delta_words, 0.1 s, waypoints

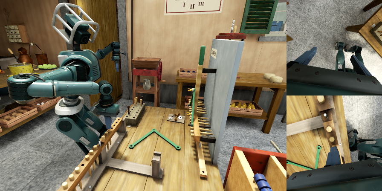R -179 427 653, 0 100 0, -97 0 26, 0. L -246 278 1381, 0 100 0, 23 0 -97, 110. Base. Camera 571, 0 37 93, 100 1 0

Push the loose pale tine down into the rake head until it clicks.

R down 20 tipaway 0 L right 1 up 1 tipaway 0 B500500500
